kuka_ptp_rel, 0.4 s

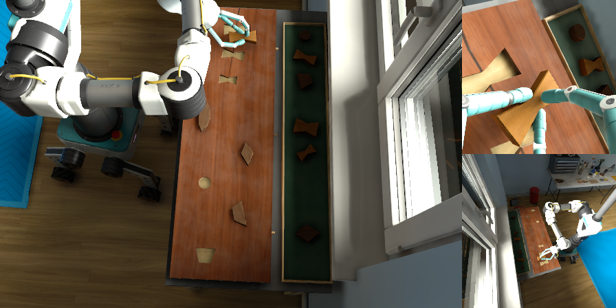R joints 104 -5 -97 103 -130 86 -21, 526 231 69, 66 16 -73, 56 -76 34, 15, tips 0 -16 199, 8 5 198, -14 8 200. Torso joints 225. Base. Camera 660 -573 1377, -6 30 -95, 98 22 0

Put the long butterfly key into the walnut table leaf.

PTP_REL {A1 -1.23, A2 -5.80, A3 -0.02, A4 -3.79, A5 -0.49, A6 1.55, A7 1.46}
GRIP(0.0)
